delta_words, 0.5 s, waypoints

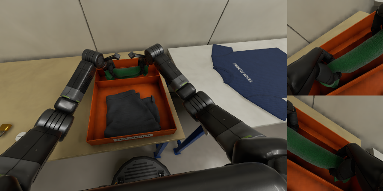R -17 516 567, -17 98 -5, -20 2 98, 17, tips 15 29 124, 21 61 126, 4 61 125, -13 56 122, -28 57 109. L -183 518 544, 18 98 -1, 9 -3 -100, 12, tips 16 -30 125, 22 -58 126, 4 -57 126, -13 -52 122, -28 -53 109. Base. Head -8 52. Camera 586, 0 81 59, 100 0 0

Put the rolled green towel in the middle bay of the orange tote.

R down 14 tipaway 1 close 3t499503499i500498499m500500500r500500500l500500500 L right 1 down 13 near 1 tipaway 1 close 12t499497499i500502499m500501499r500502499l500499500 B500500500 E499500
